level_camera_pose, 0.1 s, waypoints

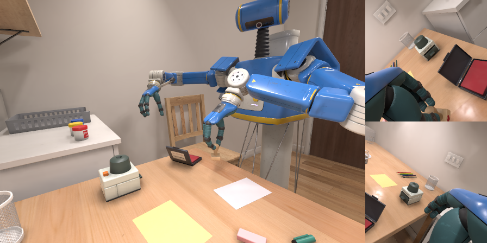R -132 134 779, 20 93 -32, -54 -17 -83, 84, tips 15 -3 125, 21 96 125, 4 96 125. L 96 210 565, 0 100 0, 84 0 55, 13, tips 16 -30 124, 21 -58 125, 4 -60 126. Camera 1052, -1 22 97, 100 5 0
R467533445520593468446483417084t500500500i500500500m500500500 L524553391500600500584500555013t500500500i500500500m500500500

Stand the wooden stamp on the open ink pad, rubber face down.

R467533445520592467447481417084i500501500m500501500 L514553401499600500583500555000t501488497i499505499m501506498
